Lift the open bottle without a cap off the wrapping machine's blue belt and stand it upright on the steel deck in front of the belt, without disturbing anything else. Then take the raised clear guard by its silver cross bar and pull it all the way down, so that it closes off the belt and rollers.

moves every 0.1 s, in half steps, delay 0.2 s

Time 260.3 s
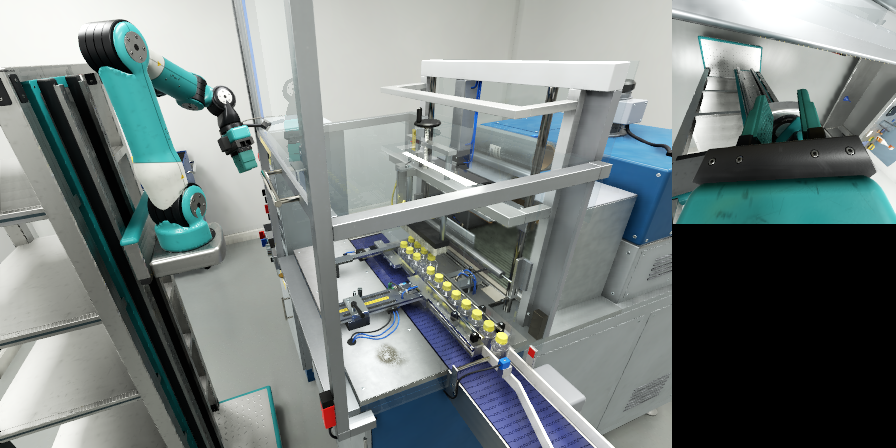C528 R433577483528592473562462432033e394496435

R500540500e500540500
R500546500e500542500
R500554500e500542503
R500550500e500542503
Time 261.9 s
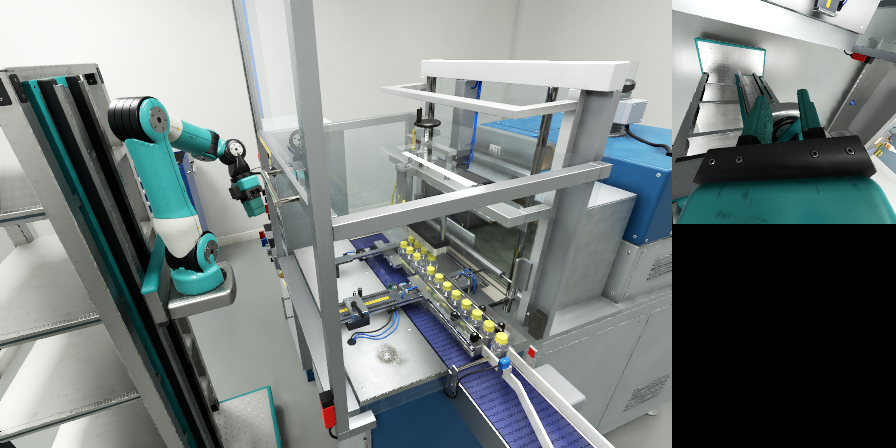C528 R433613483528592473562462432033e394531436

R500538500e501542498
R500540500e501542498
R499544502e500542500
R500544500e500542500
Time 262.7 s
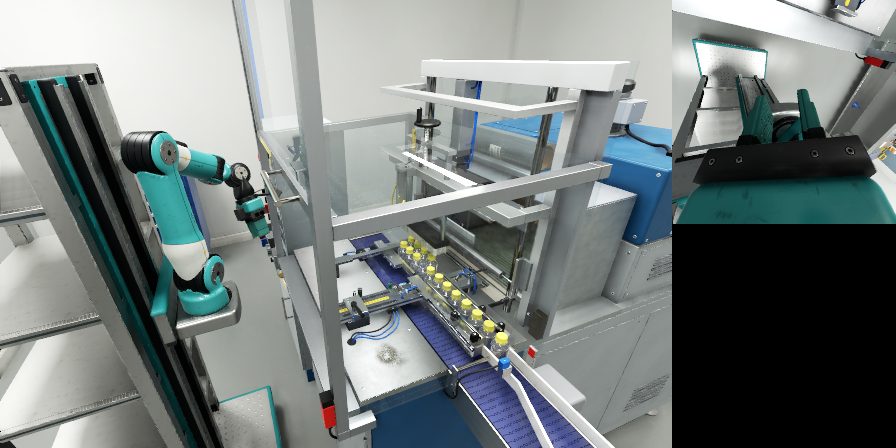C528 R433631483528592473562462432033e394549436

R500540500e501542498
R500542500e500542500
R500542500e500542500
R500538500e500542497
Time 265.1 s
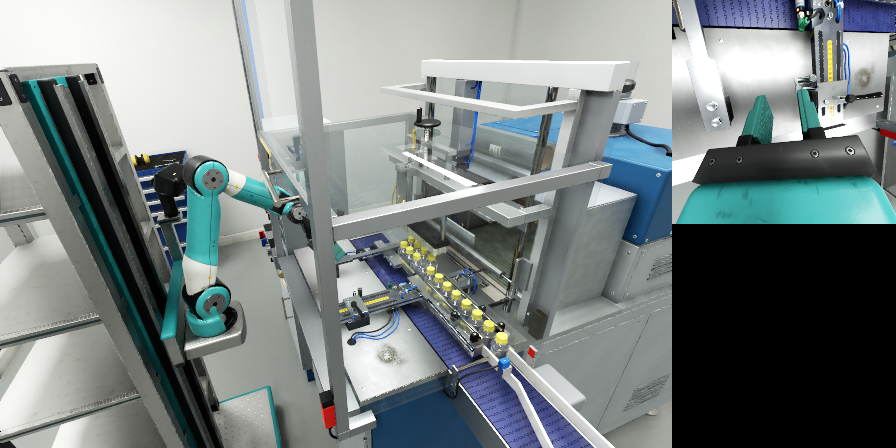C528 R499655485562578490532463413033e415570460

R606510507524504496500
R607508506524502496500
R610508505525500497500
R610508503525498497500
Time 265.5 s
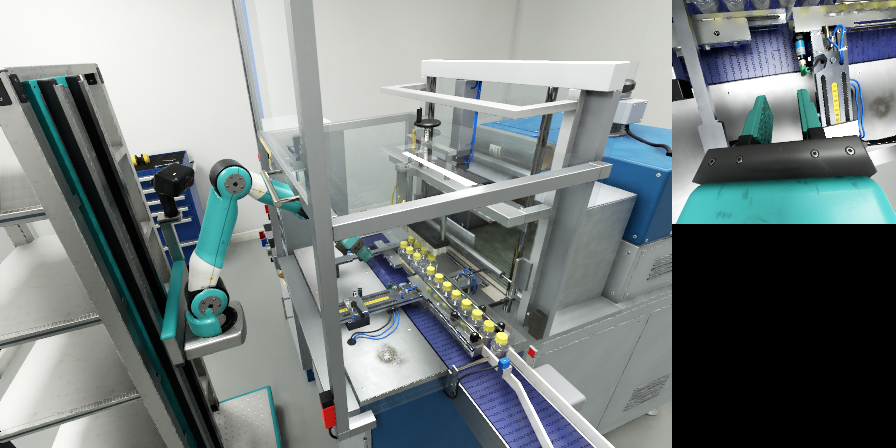C528 R521657486564577501528477407033e430575462

R610510503524498496500
R607510503521496496500
R598508501519494495500
R577506499515494497500
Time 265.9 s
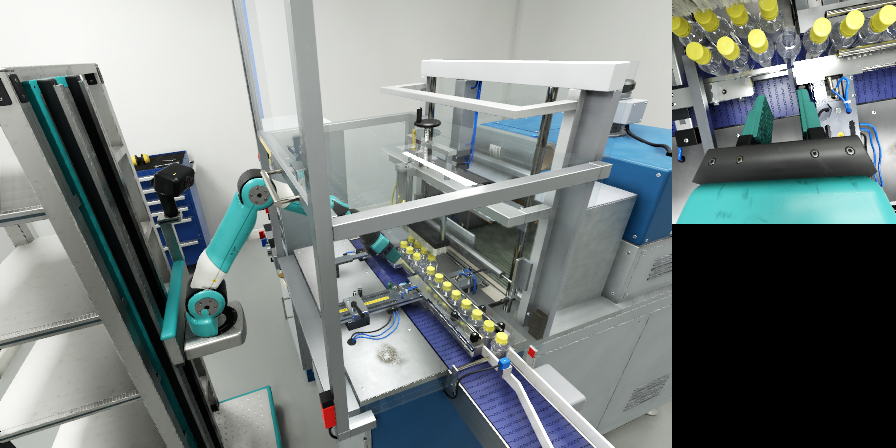C528 R547660487565574515530494405033e446584460

R551504500511496499500
R527502501507498498500
hold
hold
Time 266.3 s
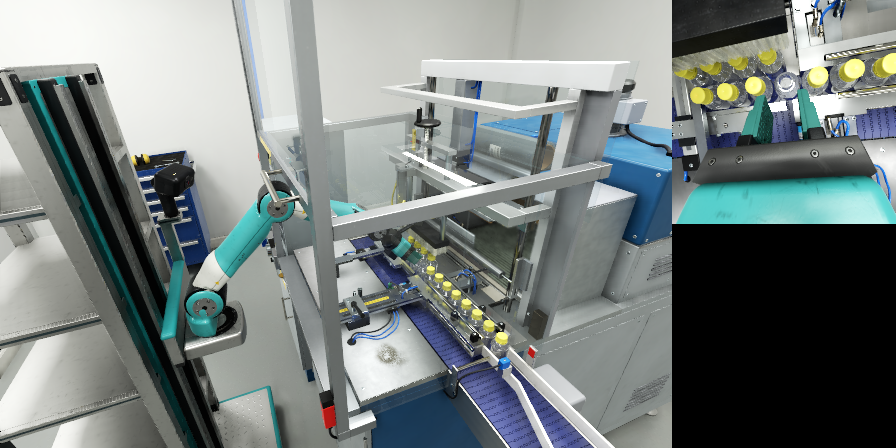C528 R556661486566572522532500405033e455591458

hold
R516510505
R530520511
R537528511
R535524510
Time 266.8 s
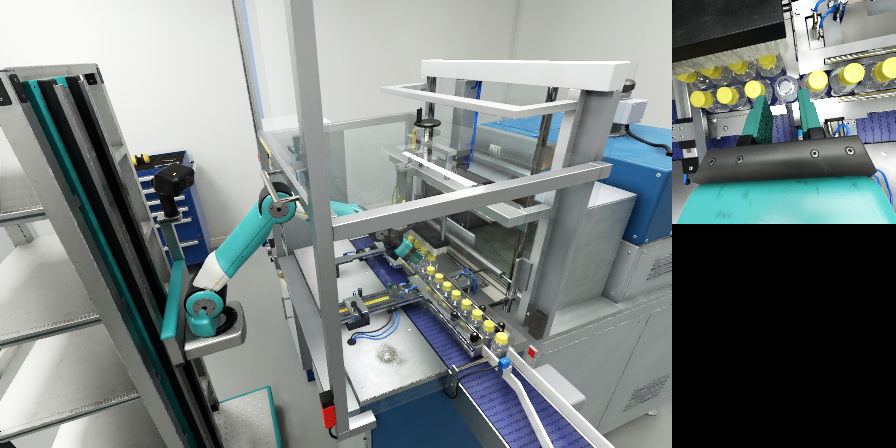C528 R559662487566572522532500405033e458594459

R533524510
R525520510
R513510506
R504504501
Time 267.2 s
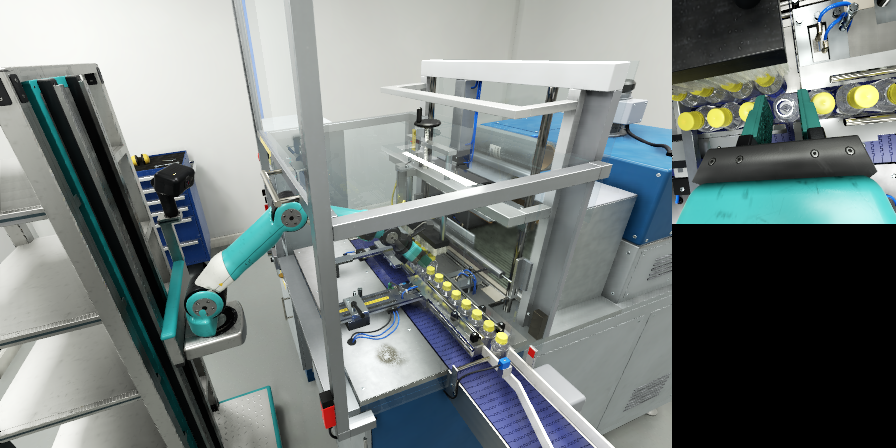C528 R566667489566572522532500405033e464601461

hold
R500500500500500500497
hold
R500500500
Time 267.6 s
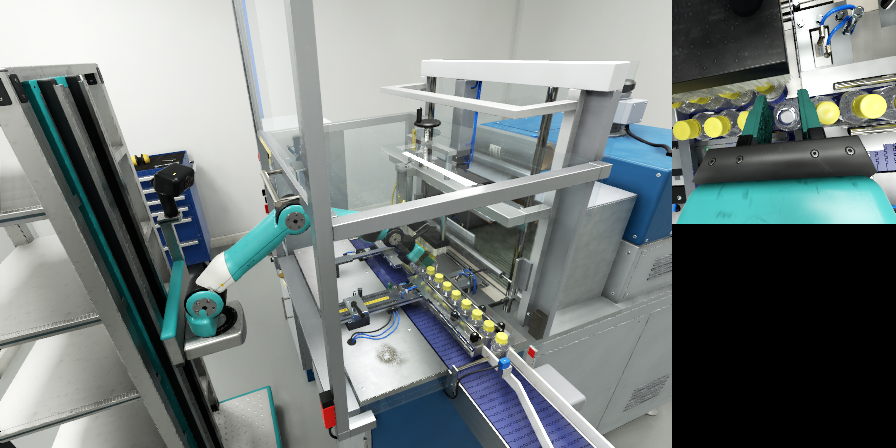C528 R567668490566572522532500405033e464602461

R500500500500500500497
hold
R500500500500500500497
hold
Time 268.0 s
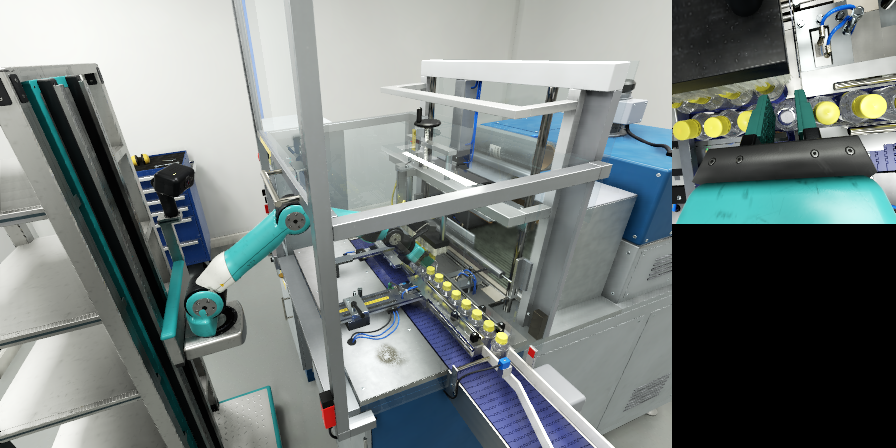C528 R567668490566572522532500405027e464602461

R500500500500500500497
hold
R500500500500500500497
hold
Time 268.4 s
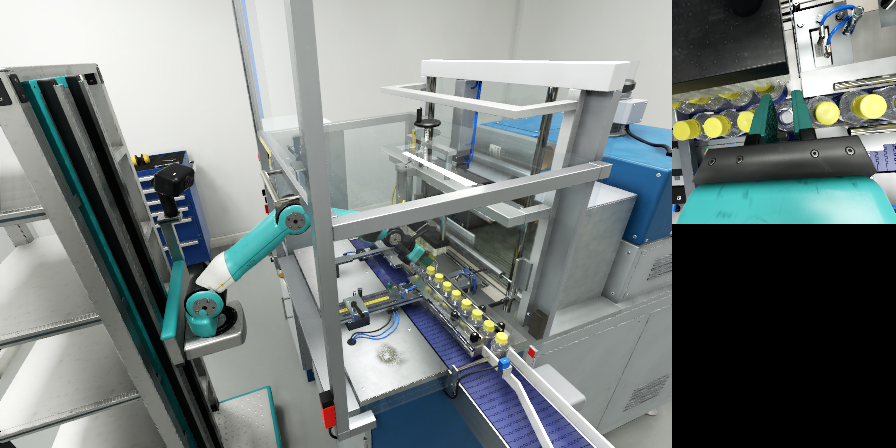C528 R567668490566572522532500405021e464602461

hold
R500496500
R500482500
R500462500
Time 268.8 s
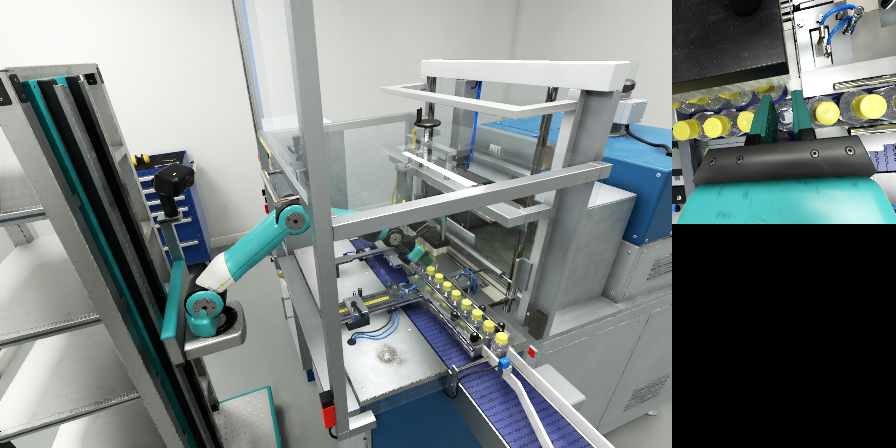C528 R567668490566572522532500405020e464602461

R500440500
R498428499
R494424498
R490430497
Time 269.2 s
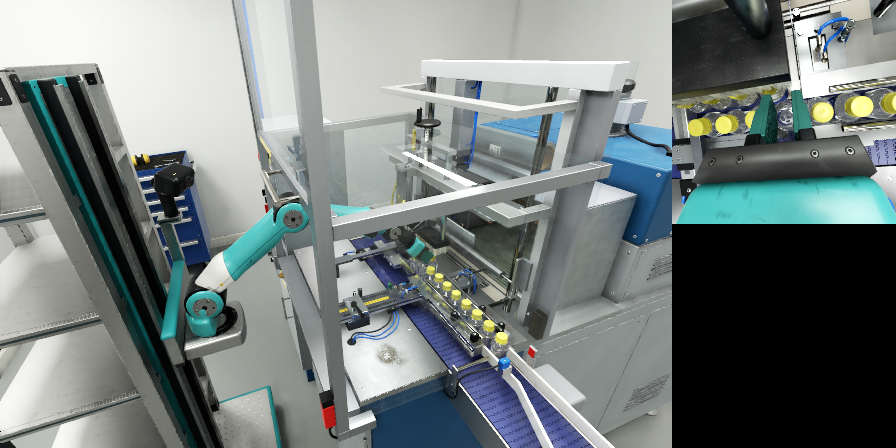C528 R567657489566572522532500405020e461598460

R482454494
R476476491
R482492494
hold
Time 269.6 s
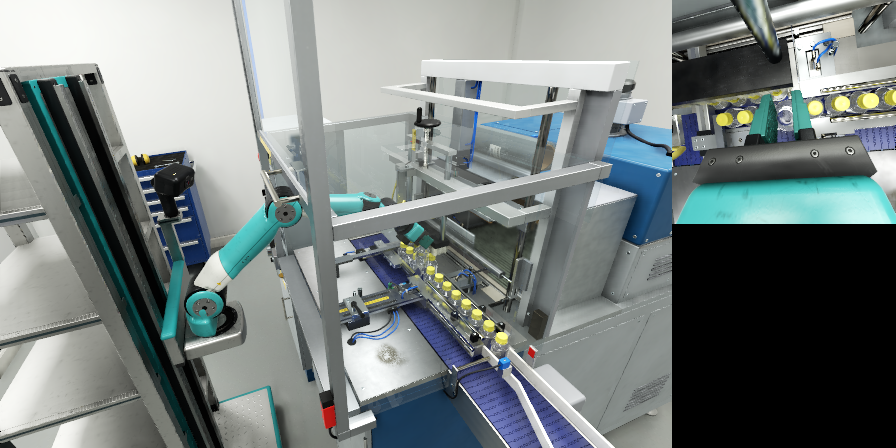C528 R564647488566572522532500405020e457593459

hold
R480500502
R459500503
R432498505
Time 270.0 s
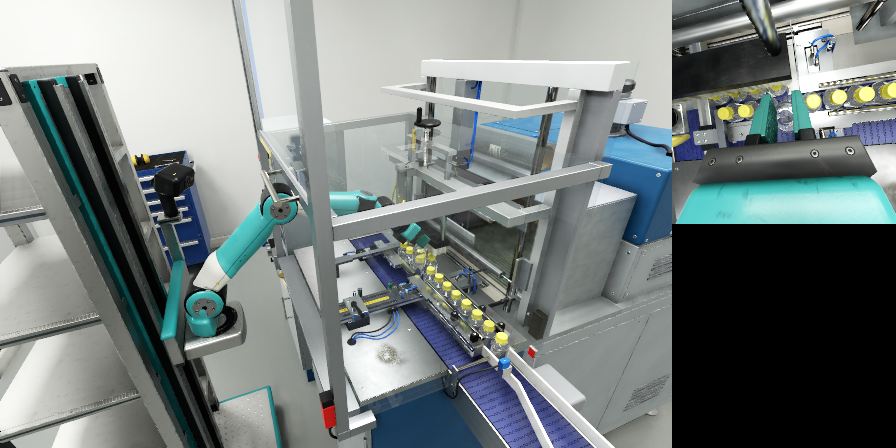C528 R562647488566572522532500405020e455591458

R412500505
R398498506
R395500507
R394502506
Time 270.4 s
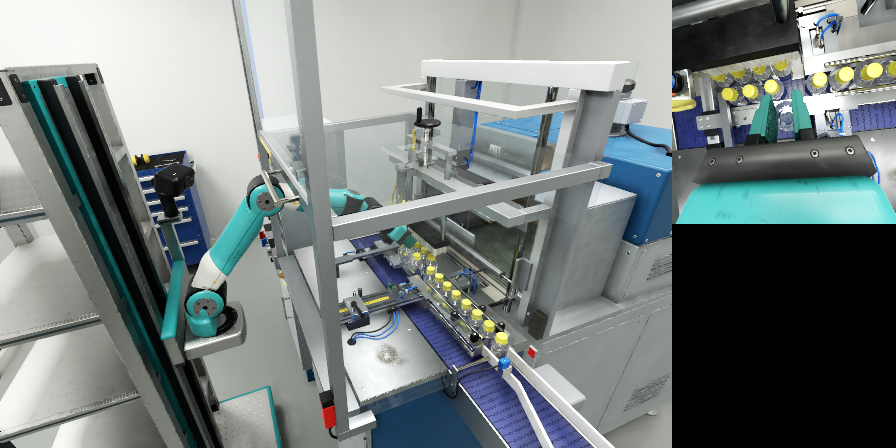C528 R547647489566571522532500405020e442581458

R395506507
R407522505
R421536504
R449556503
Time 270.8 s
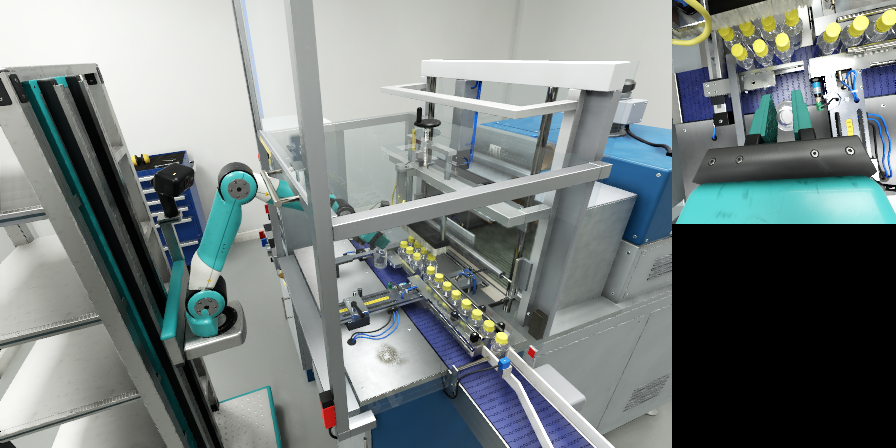C528 R523649490567571522532500405020e427573456

R473568502
R492570501
R497560500
R500546500
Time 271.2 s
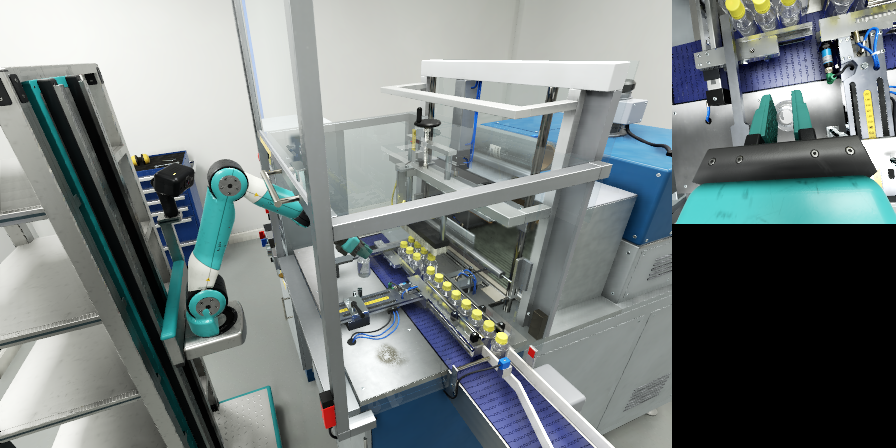C528 R516660491566572522532500405020e428574458

R500528500
R500512500
hold
hold
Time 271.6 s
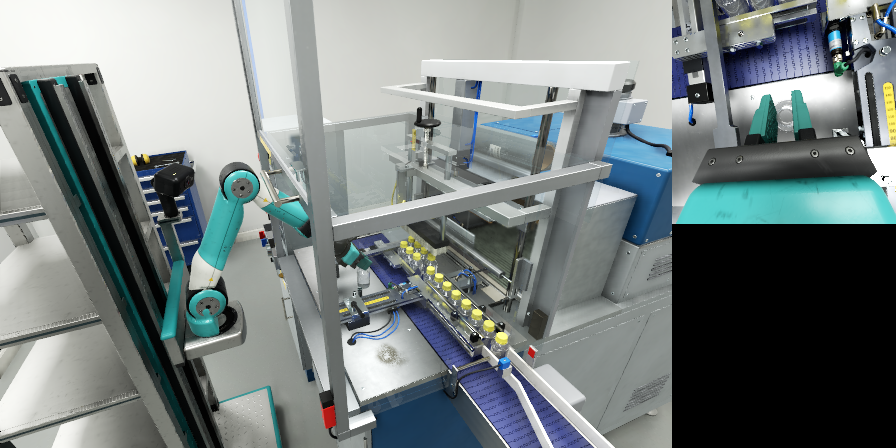C528 R516668491566571522532500405021e432576460

R500500500500500500500
hold
hold
hold
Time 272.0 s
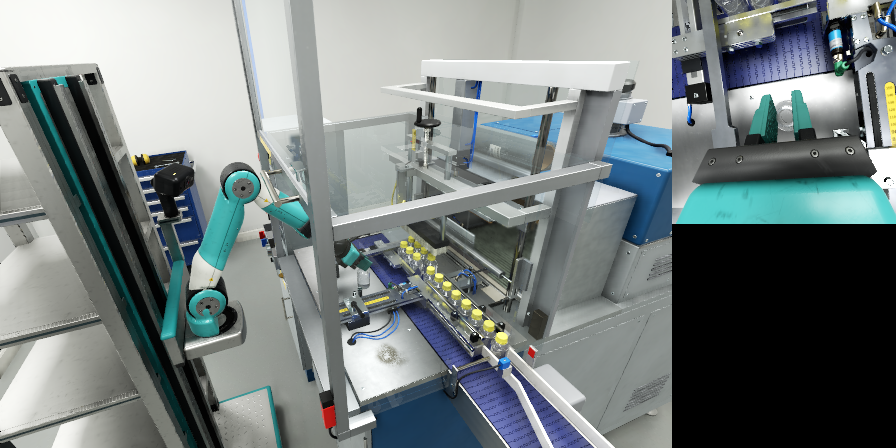C528 R516668491566571522532500405020e432576460

hold
hold
hold
hold
